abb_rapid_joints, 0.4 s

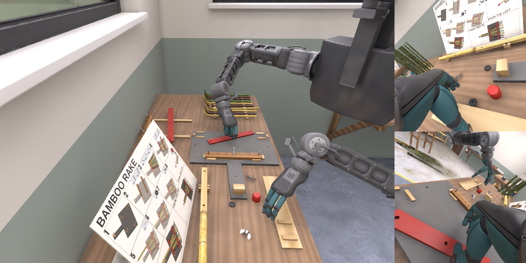R joints 99 94 -119 122 111 -48 -56, 375 -330 26, -1 1 -100, 36 93 1, 26, tips 16 19 106, 16 76 107, 6 43 74, -10 40 65. L joints 48 27 -59 107 23 -89 60, 548 60 40, 0 0 -100, -100 0 0, 96, tips 15 12 123, 21 -106 124, 4 -106 125, -13 -107 122. Torso joints 277. Base. Camera 1080 314 650, -52 -66 -54, -79 62 0
T_ROB_R: MoveAbsJ [99.2,94.1,-118.8,121.8,110.7,-48.1,-55.5], vmax, fine, tool0;
T_ROB_R: g_MoveTo 25.9;
T_ROB_R: Set_thumb [16.3,18.7,106.4];
T_ROB_R: Set_index [16.3,75.7,107.3];
T_ROB_R: Set_middle [6.0,43.4,74.0];
T_ROB_R: Set_ring [-10.2,40.3,65.4];
T_ROB_L: MoveAbsJ [48.3,27.2,-59.3,107.2,23.5,-89.1,60.0], vmax, fine, tool0;
T_ROB_L: g_MoveTo 96.0;
T_ROB_L: Set_thumb [15.1,12.0,123.1];
T_ROB_L: Set_index [21.1,-105.7,124.2];
T_ROB_L: Set_middle [4.0,-106.2,125.3];
T_ROB_L: Set_ring [-12.6,-106.9,121.5];
Set_torso [277.0];
Set_base [0.0,0.0,0.0];

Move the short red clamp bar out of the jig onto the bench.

T_ROB_R: MoveAbsJ [98.1,97.6,-118.8,122.7,111.6,-50.8,-62.5], vmax, fine, tool0;
T_ROB_R: g_MoveTo 26.0;
T_ROB_R: Set_thumb [16.4,18.4,106.6];
T_ROB_R: Set_index [16.2,75.5,107.7];
T_ROB_R: Set_middle [6.0,43.5,75.0];
T_ROB_R: Set_ring [-10.2,40.3,66.6];
T_ROB_L: MoveAbsJ [48.3,27.2,-59.4,107.2,23.4,-89.2,60.0], vmax, fine, tool0;
